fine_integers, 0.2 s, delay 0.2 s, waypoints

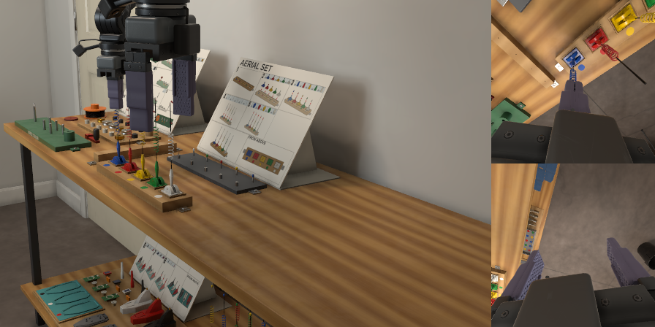R 522 -226 1100, 0 0 -100, 0 -100 0, 94. L 24 378 960, 0 0 -100, 15 -99 0, 0. Base. Camera 928 -904 1268, -38 88 -29, 92 40 2
52247,-22592,109965,-31415,-1,-1,9400,2376,37804,96027,-31312,-2410,-13,39,0,0,0

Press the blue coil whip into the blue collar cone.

52244,-22601,109967,-31416,-2,-1,9400,2367,37794,95949,-31327,-2452,16,1739,-1,-1,-1
